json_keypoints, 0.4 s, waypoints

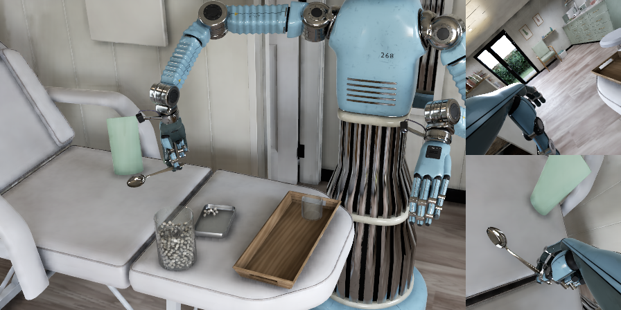R 378 -544 96, 44 51 -74, -61 -43 -67, 0, tips 16 79 126, 26 92 126, 6 91 126, -10 64 58, -22 63 51. L 514 210 184, 0 0 -100, -100 0 0, 108, tips 16 -23 126, 25 -155 127, 7 -155 127, -11 -156 122, -28 -156 103. Camera 1861 310 1002, -81 -36 -46, -39 92 -4
{"right": {"points": [325.0, -605.8, 184.6, 384.3, -540.1, 102.9, 372.1, -548.7, 89.6], "thumb": [16.2, 79.2, 125.7], "index": [26.0, 92.3, 126.4], "middle": [6.3, 91.2, 126.2], "ring": [-9.8, 64.0, 57.9], "little": [-22.2, 62.9, 51.2]}, "left": {"points": [514.1, 210.4, 304.1, 450.0, 210.4, 184.1, 578.0, 210.4, 184.0], "thumb": [16.1, -22.9, 126.4], "index": [24.9, -155.2, 127.3], "middle": [6.5, -155.1, 127.3], "ring": [-11.4, -155.8, 122.5], "little": [-28.0, -155.7, 103.1]}}

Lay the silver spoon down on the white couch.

{"right": {"points": [309.5, -624.6, 147.1, 361.0, -554.5, 63.9, 351.8, -566.3, 50.6], "thumb": [18.6, 91.3, 120.6], "index": [23.9, 85.5, 123.7], "middle": [6.0, 84.9, 124.0], "ring": [-10.1, 64.4, 57.7], "little": [-21.2, 62.0, 51.4]}, "left": {"points": [513.9, 210.4, 304.1, 449.9, 210.5, 184.1, 577.9, 210.5, 184.1]}}
